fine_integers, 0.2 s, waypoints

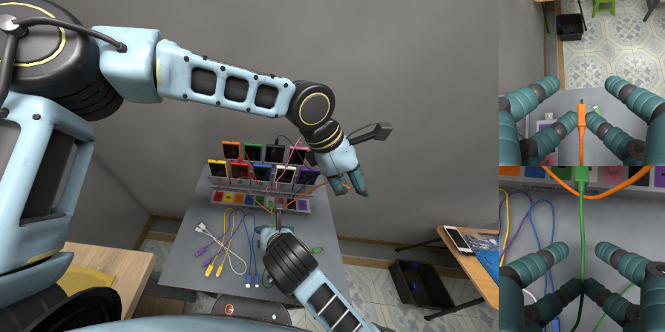R 313 -37 120, 50 5 -87, 10 -99 0, 22, tips 19 -19 131, 19 19 131, -19 7 129, -19 -6 129. L 374 -188 321, -5 -64 -76, -100 8 0, 38, tips 19 27 131, 19 -26 131, -19 -9 130, -19 9 130. Base. Camera 131 9 619, 66 8 -75, 13 -99 0
31316,-3661,11966,-30083,-1550,-8021,2174,1858,-1878,13119,1857,1916,13084,-1857,696,12872,-1857,-599,12851,37449,-18753,32059,17333,-18741,6319,3756,1852,2728,13132,1857,-2648,13088,-1857,-923,12998,-1857,923,12986,0,0,0

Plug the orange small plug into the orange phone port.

31064,-3626,10712,-30086,-1551,-8025,2141,1858,-1877,13122,1857,1862,13092,-1857,-145,12476,-1857,201,12457,40050,-16910,32536,17760,-18937,6014,3771,1852,2727,13135,1857,-2707,13093,-1857,1018,12009,-1857,-1010,11998,1,1,0
